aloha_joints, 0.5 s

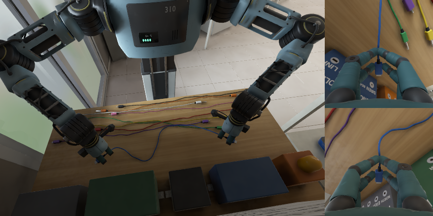R joints 68 66 -95 112 71 -71 7, 406 -281 81, 0 -1 -100, 74 67 0, 0, tips 19 -4 131, 19 5 132, -19 14 131, -19 -13 131. L joints 71 60 -98 113 70 -72 15, 402 232 82, 0 0 -100, -74 67 0, 0, tips 18 3 131, 19 -6 132, -19 -14 131, -19 13 131. Torso joints 796. Base. Camera 642 -50 674, -59 5 -81, 13 99 -4
[1.232, 1.040, -1.702, 1.976, 1.228, -1.260, 0.265, 0.00, 0.018, 0.003, 0.131, 0.019, -0.006, 0.132, -0.019, -0.014, 0.131, -0.019, 0.013, 0.131, 1.192, 1.155, -1.655, 1.947, 1.248, -1.236, 0.123, 0.00, 0.019, -0.004, 0.131, 0.019, 0.005, 0.132, -0.019, 0.014, 0.131, -0.019, -0.013, 0.131, 0.796, 0.000, 0.000, 0.000]

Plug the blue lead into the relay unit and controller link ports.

[1.253, 0.923, -1.719, 1.942, 1.234, -1.270, -0.277, 0.00, 0.018, -0.026, 0.111, 0.019, 0.034, 0.099, -0.019, 0.025, 0.104, -0.019, -0.025, 0.104, 1.212, 0.890, -1.674, 1.930, 1.209, -1.301, -0.279, 0.00, 0.019, 0.023, 0.112, 0.019, -0.034, 0.099, -0.019, -0.025, 0.104, -0.019, 0.025, 0.104, 0.796, 0.000, 0.000, 0.000]
